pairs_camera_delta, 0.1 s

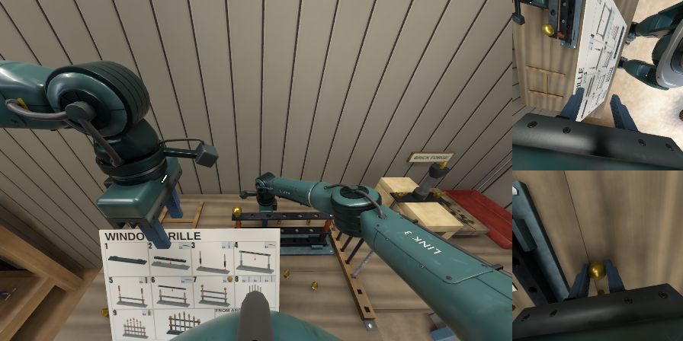R 35 209 718, 0 80 61, -3 -61 79, 27. L -149 96 294, -1 80 60, 1 60 -80, 49. Base. Camera 614, 0 -80 -60

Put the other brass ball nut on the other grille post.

R: position x=+0 y=-5 z=-4 grip=-8 | L: rotation rx=-0.1 ry=-0.1 rz=+0.0 | base forward=+0 left=+0 turn_left=+0.0
